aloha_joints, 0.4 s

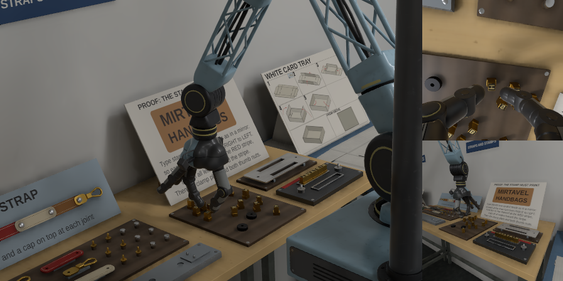R joints 9 29 16 122 -17 28 10, 610 45 53, 5 1 -100, 98 17 5, 21, tips 0 -23 176, 30 123 159, 0 21 178, -30 124 157. Torso joints 508. Base. Camera -606 1071 809, 71 -61 -35, -67 -74 -6
[0.156, 0.507, 0.281, 2.136, -0.292, 0.481, 0.168, 0.14, 0.000, -0.023, 0.176, 0.030, 0.123, 0.159, 0.000, 0.021, 0.178, -0.030, 0.124, 0.157, 0.508, 0.000, 0.000, 0.000]

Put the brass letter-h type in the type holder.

[0.158, 0.513, 0.282, 2.137, -0.291, 0.471, 0.166, 0.11, 0.000, -0.022, 0.176, 0.030, 0.125, 0.156, 0.000, 0.018, 0.178, -0.030, 0.124, 0.157, 0.508, 0.000, 0.000, 0.000]
